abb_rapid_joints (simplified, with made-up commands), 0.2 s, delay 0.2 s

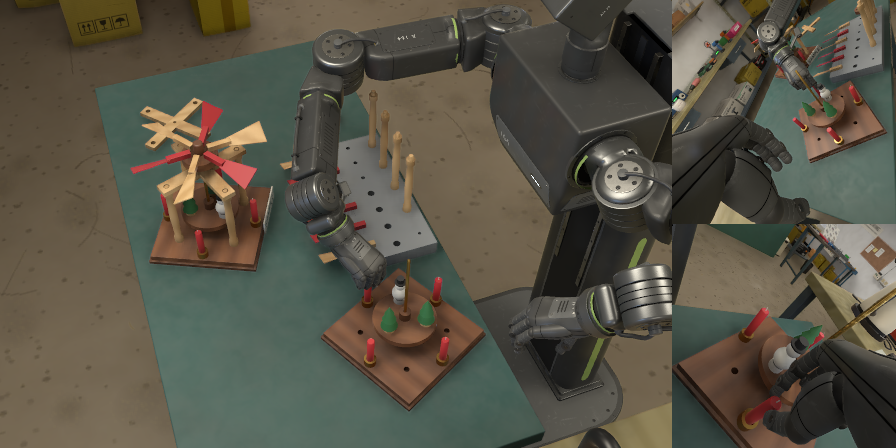R joints 89 14 -100 82 127 -64 -71, 439 68 87, -3 1 -100, -60 80 3, 6, tips 13 26 104, 18 50 106, 6 38 53, -8 36 47, -18 35 43. L joints 64 124 -50 129 134 -64 -38, 295 372 264, 0 0 -100, -71 70 0, 36, tips 12 -15 104, 18 -63 105, 3 -64 105, -10 -64 102, -23 -66 92. Torso joints 665. Base. Camera 764 866 1233, -21 -62 -75, -94 33 -1
T_ROB_R: MoveAbsJ [88.7,14.5,-99.8,81.9,127.3,-64.0,-70.9], v10, fine, tool0;
T_ROB_R: g_MoveTo 5.6;
T_ROB_R: Set_thumb [13.1,25.6,104.2];
T_ROB_R: Set_index [18.4,49.7,106.2];
T_ROB_R: Set_middle [5.6,37.8,52.5];
T_ROB_R: Set_ring [-8.4,35.9,47.1];
T_ROB_R: Set_little [-18.2,34.8,42.8];
T_ROB_L: MoveAbsJ [63.6,123.6,-49.8,129.0,134.1,-63.6,-37.9], v10, fine, tool0;
T_ROB_L: g_MoveTo 35.8;
T_ROB_L: Set_thumb [12.1,-15.2,104.4];
T_ROB_L: Set_index [17.6,-63.2,105.2];
T_ROB_L: Set_middle [3.5,-63.9,104.8];
T_ROB_L: Set_ring [-10.4,-64.2,102.2];
T_ROB_L: Set_little [-23.3,-65.8,91.5];
Set_torso [664.6];
Set_base [0.0,0.0,0.0];

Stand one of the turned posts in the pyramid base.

T_ROB_R: MoveAbsJ [94.5,24.1,-98.1,96.6,128.7,-66.0,-67.7], v300, fine, tool0;
T_ROB_R: g_MoveTo 15.2;
T_ROB_R: Set_thumb [13.0,19.6,104.1];
T_ROB_R: Set_index [15.3,58.1,105.2];
T_ROB_R: Set_middle [5.6,37.3,58.7];
T_ROB_R: Set_ring [-8.4,34.4,51.6];
T_ROB_R: Set_little [-17.8,33.6,46.8];
T_ROB_L: MoveAbsJ [63.7,123.7,-49.5,129.0,134.2,-63.8,-37.8], v10, fine, tool0;
T_ROB_L: g_MoveTo 35.9;
T_ROB_L: Set_thumb [12.0,-14.9,104.4];
T_ROB_L: Set_index [17.6,-62.9,105.3];
T_ROB_L: Set_middle [3.5,-63.8,104.8];
T_ROB_L: Set_ring [-10.5,-64.8,102.2];
Set_torso [663.1];
Set_base [-0.1,-0.2,0.0];
